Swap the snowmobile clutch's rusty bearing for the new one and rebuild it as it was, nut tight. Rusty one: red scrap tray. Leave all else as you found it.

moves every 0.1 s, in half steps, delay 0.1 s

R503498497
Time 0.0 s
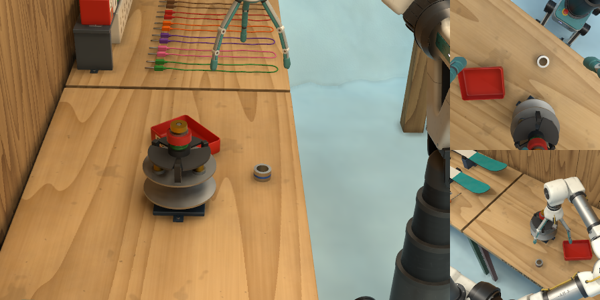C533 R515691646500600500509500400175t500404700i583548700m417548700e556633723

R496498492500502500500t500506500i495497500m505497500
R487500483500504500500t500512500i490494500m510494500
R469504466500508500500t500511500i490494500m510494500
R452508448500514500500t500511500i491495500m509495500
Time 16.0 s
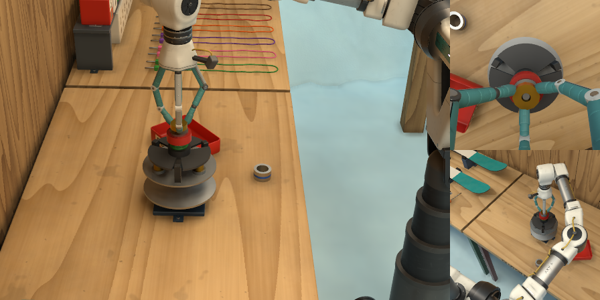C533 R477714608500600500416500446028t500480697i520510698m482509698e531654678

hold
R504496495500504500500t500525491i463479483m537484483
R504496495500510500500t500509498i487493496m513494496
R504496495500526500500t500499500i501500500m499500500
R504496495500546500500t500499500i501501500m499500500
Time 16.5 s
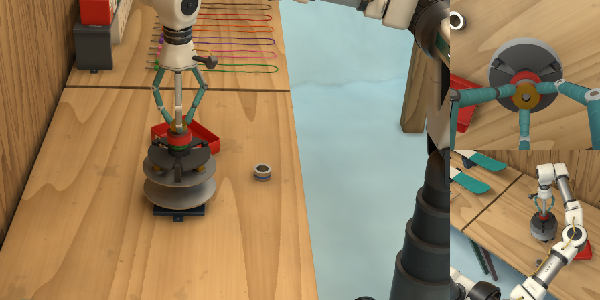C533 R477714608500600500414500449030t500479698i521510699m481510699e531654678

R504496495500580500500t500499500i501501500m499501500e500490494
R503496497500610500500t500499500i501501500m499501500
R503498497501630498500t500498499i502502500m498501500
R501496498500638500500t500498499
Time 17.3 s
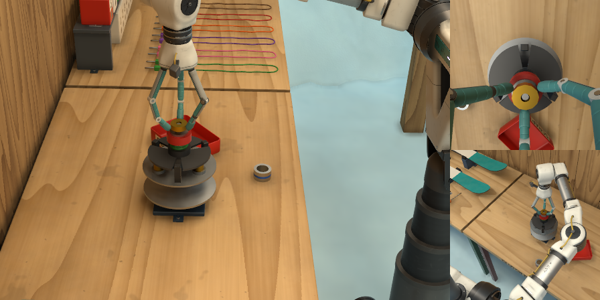C533 R477714608500600500427500569039t500475698i524513699m477512699e532651678

R503498497500640500500t500497501
R503498499500640500500i501501501
R503498499500640500500t500498501
R503498499500640500500
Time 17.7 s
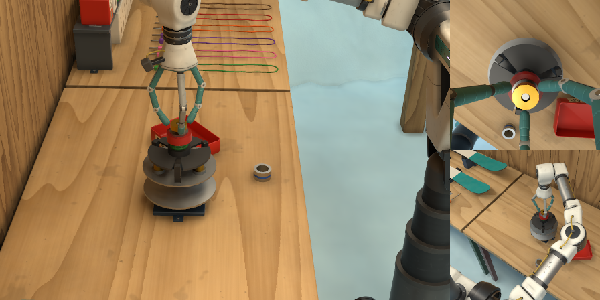C533 R477714608500600500501500600045t500472699i525514699m475514699e532651678

R503498499500640500500
R503498497500640500500
R503498497500640500500e501492498
R503498497500642500500
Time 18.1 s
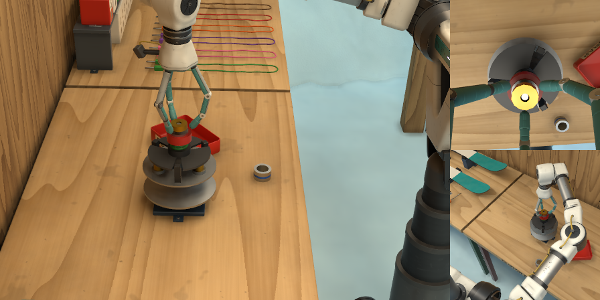C533 R477714608500600500574500568046t500470700i526515700m475514699e532650678

R503498499500642500500
R504500499501640498500
R503498499501640498500
R503496499500640500500
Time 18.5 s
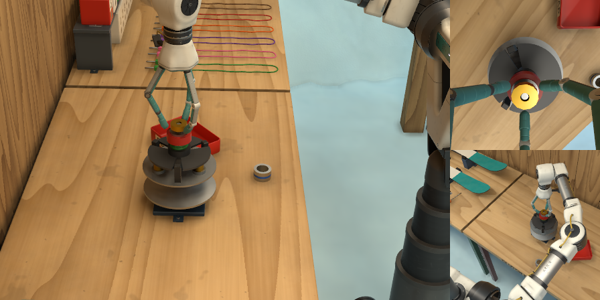C533 R477714608500600500600500492046t500470700i526515700m475514699e532648678

R503496497500640500500
R503498499500640500500e503486497
R503498499500640500500
R503496497500640500500
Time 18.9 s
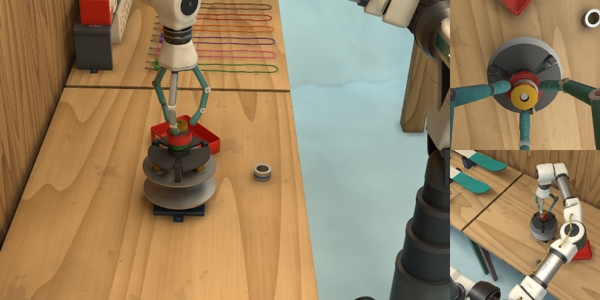C533 R477714608500600500562500422046t500470700i526515700m475514699e533646678

R503496497500640500500
R503496497500638500500
R501498498500622500500
R503498499500600500500
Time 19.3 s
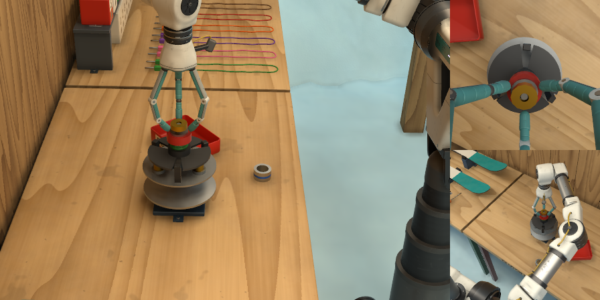C533 R477714608500600500486500401046t500470700i526515700m475514699e533644677

R503498499500564500500
hold
hold
hold
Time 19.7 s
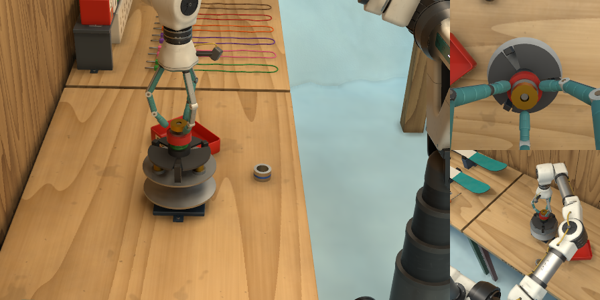C533 R477714608500600500451500413046t500470700i526515700m475514699e534643677

hold
R503498499500494500500t500503500i497498500m502500501
R503498499500486500500t500506500i495497500m507497501
R503498499500468500500t500506500i495497500m504498500
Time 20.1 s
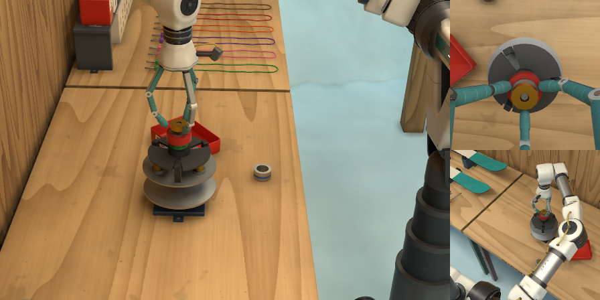C533 R477714608500600500454500411040t500474700i523513700m477513700e534643677

R503498499500446500500t500506500i495497500m505497500
R503498497500414500500t500507498i492496497m508495497
R503498497500386500500t500516494i480488492m522488492
R503498497500370500500t500523491i470481486m533484486
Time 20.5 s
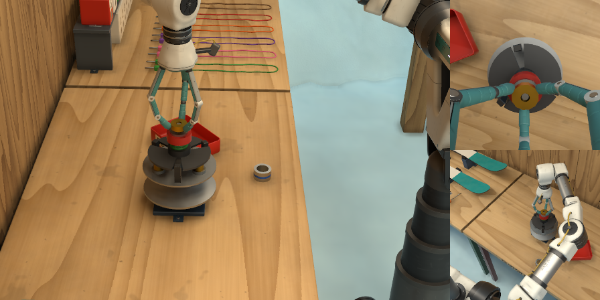C533 R477714608500600500495500400031t500478699i518512699m480509699e533645677

R503496497500364500500i472482488m532486487
R505496497500362500500t500525491i468479485m535484485
R505496497502360501500t500526491i467478484m537484484
R505496497501360503500t500528490i464477482m540482482
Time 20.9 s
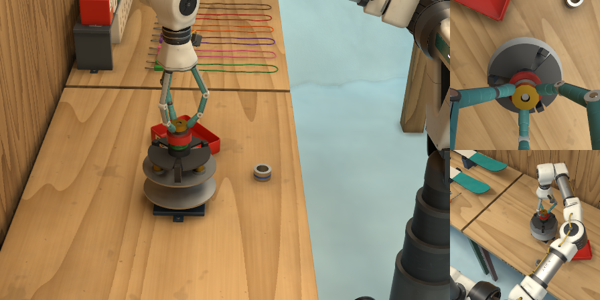C533 R476714608500600500569499427029t500479698i518512699m481509699e533647678

R505496497499360502500t500531487i460474478m544480478
R505494497500360500500t500534486i457473476m546479476
R504494499500360500500i458473477m545480477
R505494497502362501500i457472476m547479476
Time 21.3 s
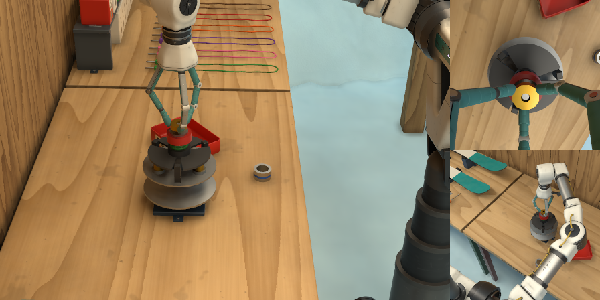C533 R476714608500600500600500500029t500480698i518512699m481509699e532649678

R504494499499362502500e498502499
R504496499499362502500
R504494499499360502500t500533486m546480476
R503496499500360500500
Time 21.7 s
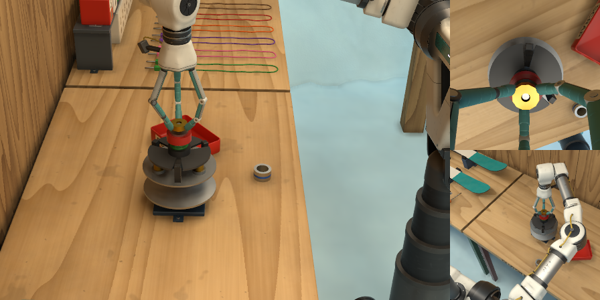C533 R477714608500600500569500573029t500480698i518511699m482509699e532649678

R503494499500360500500
R503494499500362500500i456471475m548480475
R502494501499362502500t500534486i455470474m549480474
R502494501499362502500
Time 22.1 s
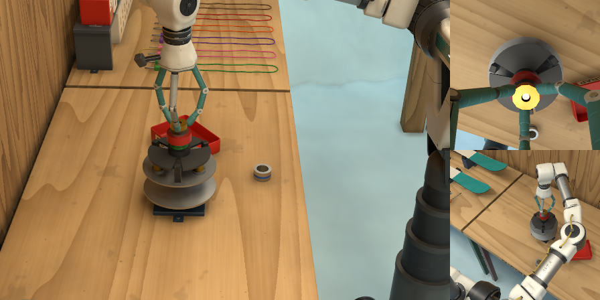C533 R477714608500600500495500600029t500480698i519511699m482510699e532651677

R500494500499360502500
R501496498500360500500
R501496498500360500500i455471474
R501494498500362500500
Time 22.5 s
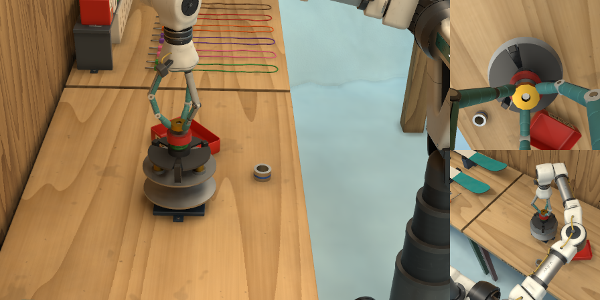C533 R477714608500600501423500564029t500480698i519511699m482510699e531652678

R501494498498362499500
R501494496500362500500
R501494496500364500500
R502496494500378500500
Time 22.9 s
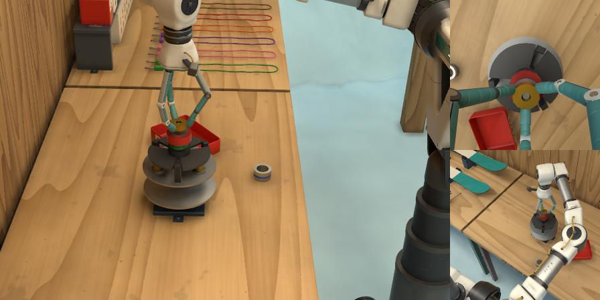C533 R477714608500600500401500490029t500480698i520510699m483511698e531653678

R502496494500400500500i453473474
R502496494500436500500
hold
R504496493500488500500
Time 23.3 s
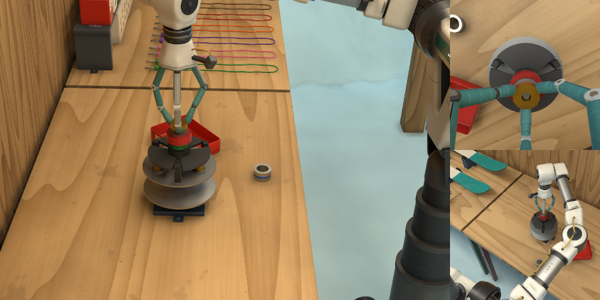C533 R476714608500600500415500447029t500480698i520510699m484511698e531654678

hold
hold
hold
R504496493500504500500t500517494i474486490m526489490
R504496493500512500500t500499500i500500501m500500501
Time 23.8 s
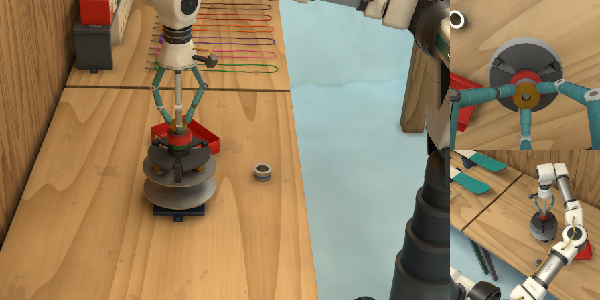C533 R477714608500600500416500446029t500480698i520511699m483511699e531654678

R504496493500528500500i501500500m499500500
R504496493500548500500t500499500i501501500m499501500
R504498495501580498500t500499499i501501499m499501499e501494496
R501498496501610498500t500499500i502502500
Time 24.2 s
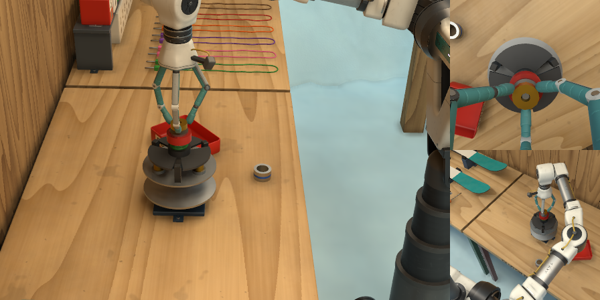C533 R477714608500600500405500468035t500476698i522511699m480513699e531653678

R501498496500630500500t500496500i503503500m495502499
R503498499500638500500t500495501m494501500
R504496499500640500500t500496501m496501501
R504496501500640500500
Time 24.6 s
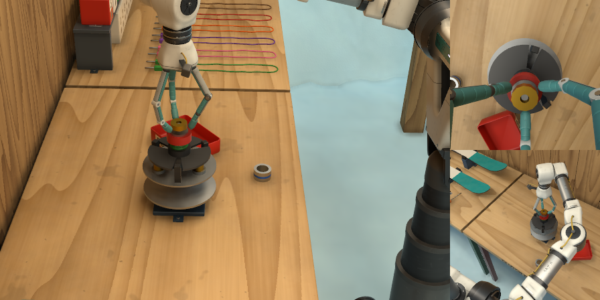C533 R477714608500600500410500544045t500472699i525514699m475515699e531652678

R503498499500640500500t500499501
R503498499500640500500
R503498499500640500500
R503498499500640500500
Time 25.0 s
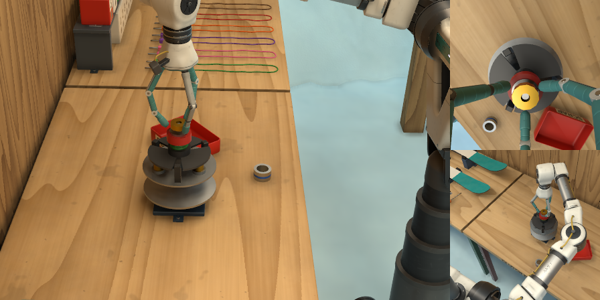C533 R477714608500600500471500596046t500470700i525514699m475515699e532651678

R503498497500640500500e501488496
R503498497500640500500
R503496497500640500500
R503498499500640500500
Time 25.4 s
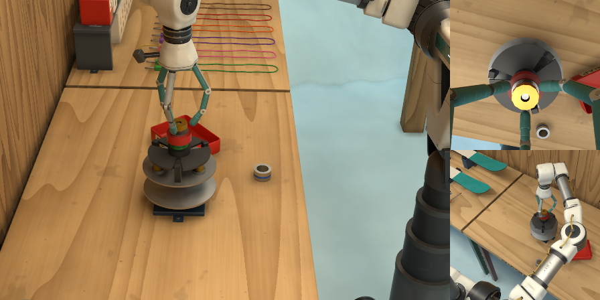C533 R477714608500600500550500587046t500470700i525514699m475515699e532649678

R503498499500640500500
R503498499501642498500
R503498499501642498500
R503498497500640500500
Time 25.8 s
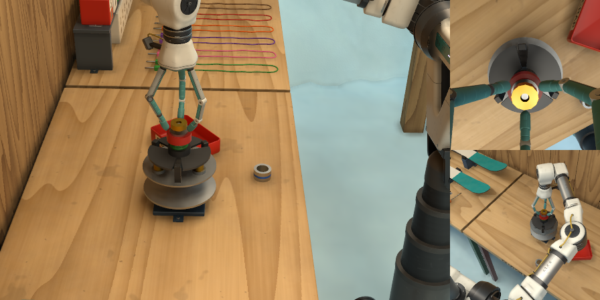C533 R477714608500600500598500522046t500470700i525514699m475515699e532648678

R503498497502640501500
R503498499502640501500
R503496499500640500500
R503496499500640500500
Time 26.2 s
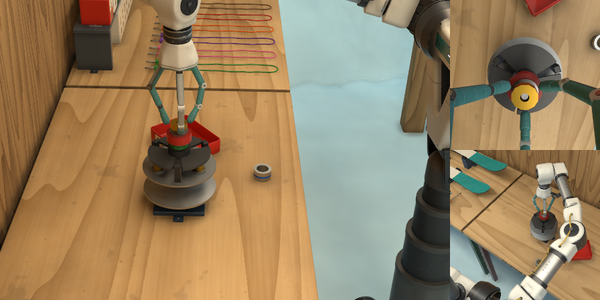C533 R477714608500600500583500444046t500470700i525514699m475515699e533647677

R503496499500640500500
R503498499500640500500
R503500497500640500500e503488497
R503498497500638500500
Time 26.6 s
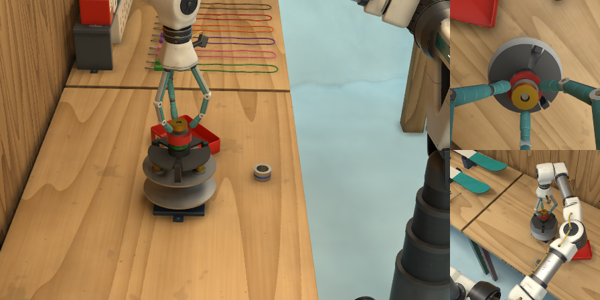C533 R476714608500600500515500401046t500470700i525514699m475515699e533645677

R504498499500622500500
R503496499500600500500
R503498499500564500500
hold
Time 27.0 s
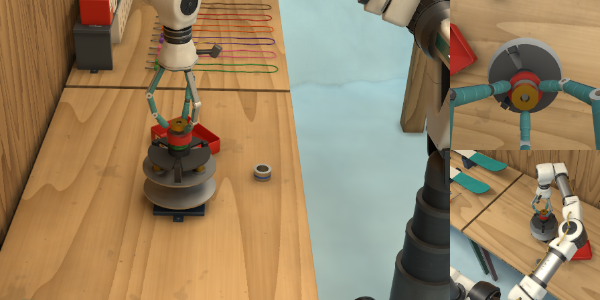C533 R477714608500600500455500411046t500470700i525514699m475515699e534643677

hold
R503498497500502500500
hold
hold
R503498499500494500500t500505500i496498500m504497500
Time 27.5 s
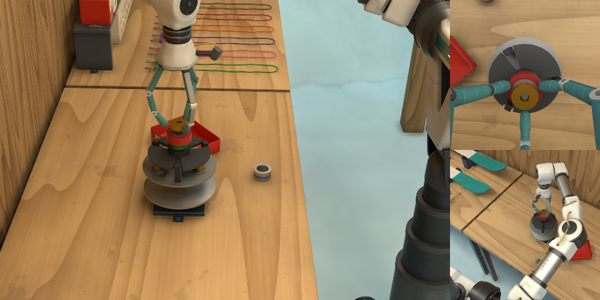C533 R477714608500600500451500413046t500470700i525514699m475515699e534643677

R503498499500486500500
R503498499500466500500t500505500i496498500m504497500
R503498499500444500500t500505500i496498500m504498500
R503498499500414500500t500501500m504498500
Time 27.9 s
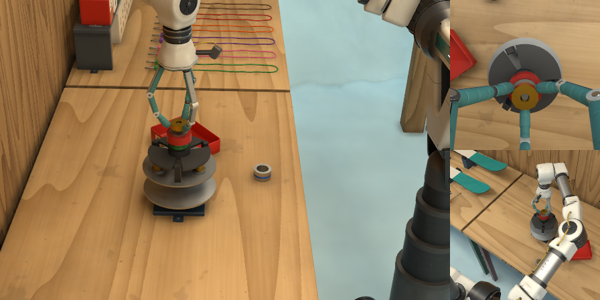C533 R477714608500600500466500406034t500476700i520512699m479512700e533644677

R503496497500388500500t500508498i492495498m509495497
R503498497500370500500t500522492i474484489m528486489
R505496497499364502500t500534486i460475479m543479479
R505496497499362502500m543480479
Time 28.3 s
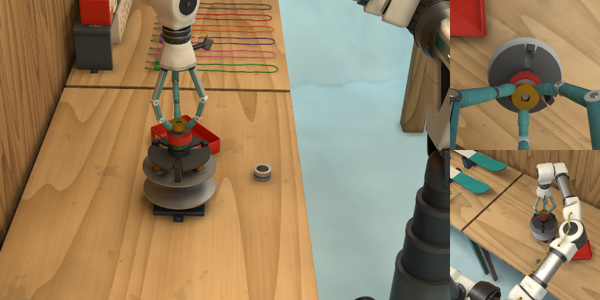C533 R476714608500600500534500406029t500480698i518512699m481508699e533646677

R505496497500360500500t500530488i462474480m542481480
R505496497502360501500m542482480
R505494497502360501500i463473479m543483479
R505494497500360500500
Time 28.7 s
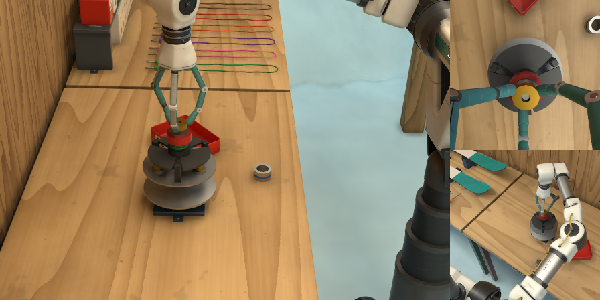C533 R476714608500600500592500460029t500480698i518512699m481508699e532648678

R505496497500360500500t500530488i461472479m544483479
R504494499500362500500t500531487i460472478m545482478
R504494499499362502500e499504502
R504494499499362502500
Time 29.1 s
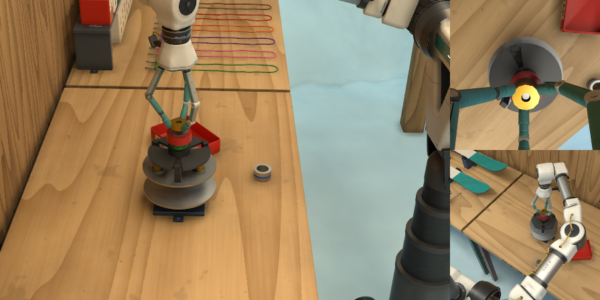C533 R476714608501600500592499539029t500480698i518512699m481509699e532649677

R504494501499360502500t500533487i458471476m546482477
R504496501500360500500t500533486i457470475m547482476
R504494501500360500500
R502494501500362500500i458471476
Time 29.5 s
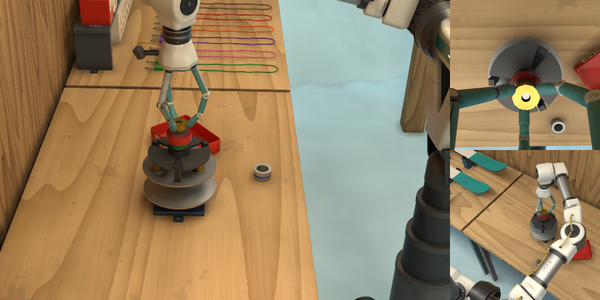C533 R477714608501600500534500594028t500480698i519511699m482510698e532650677

R502494501499362502500
R500494500499362502500t500534486i456471475m548481475
R500494500499360502500
R500494500500360500500
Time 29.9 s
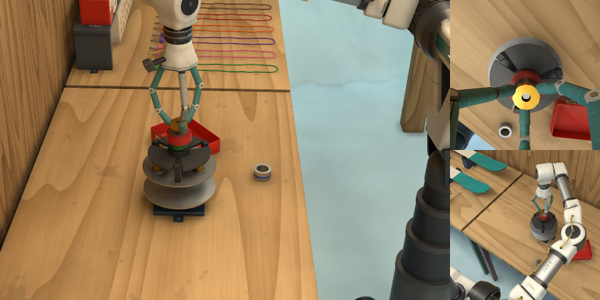C533 R477714608500600500456500590028t500480698i519511699m482510698e532652678

R500494500500360500500
R499494497500362500500
R499494497500362500500m548482475
R499494497500362500500
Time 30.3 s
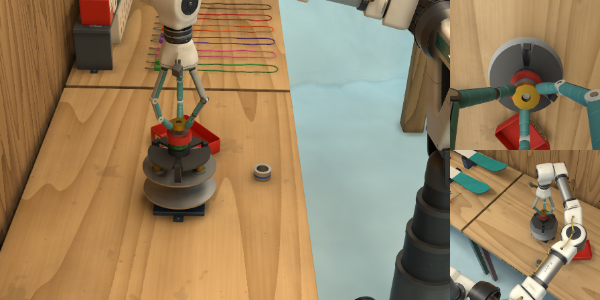C533 R477714608500600500404500529028t500480698i519511699m482510698e531653678

R501494496500364500500e499500496
R501494496500378500500
R502494494500400500500i454473474
R503494492500436500500
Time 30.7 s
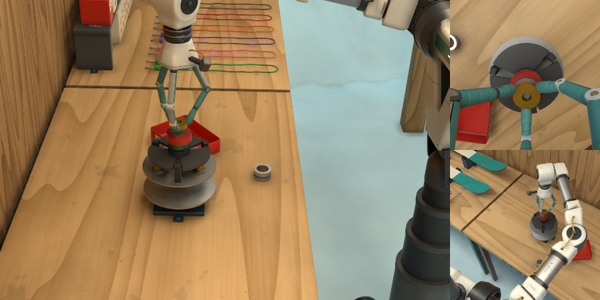C533 R477714609500600500409500459029t500481698i521510699m485512698e531653678

R503494492500468500500i452473473m546479475
hold
Ri451474473
hold
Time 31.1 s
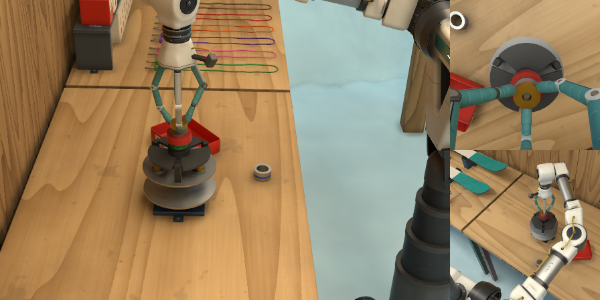C533 R476714609500600500416500446029t500481698i521510699m484512698e531653678

hold
R503498497
hold
hold
Ri450475473m546478475
R503498497
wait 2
Rt501532487i450475473m545477475
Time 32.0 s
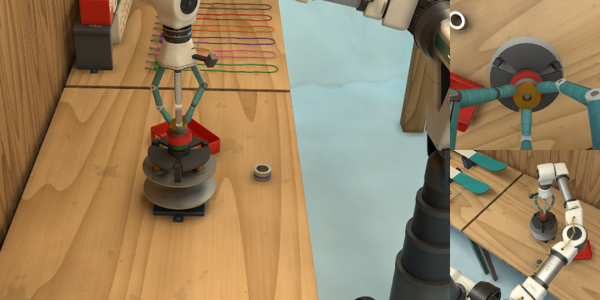C533 R477714609500600500416500446028t500481698i521511699m484512698e531653678

Rt501523492i463482484m533484485
R502496494500504500500t500507498i489494497m510495497
R503494492500512500500t500499500i501500500m500501500
R503494492500528500500t500499500i501501500m499501500
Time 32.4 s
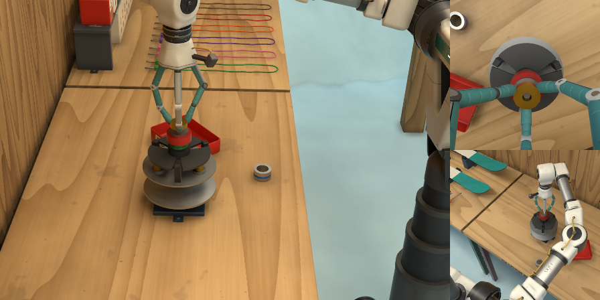C533 R476714609500600500415500448032t500479698i522511699m483512699e531653678

R504496493502550501500t500499500i501501500m499501500
R504496495502582501500t500499500i501502500m499501500
R504496495500610500500t500497500i503502500m495502500
R501496496500628500500t500495500i502502500m494502500
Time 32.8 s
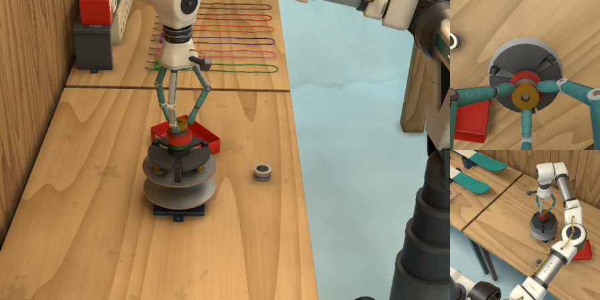C533 R477713608500600500401500486038t500476698i524513699m480514699e531653677

R502498501500634500500t500495501
R502498501500636500500m498500501
R503498499500636500500
R503498499500638500500
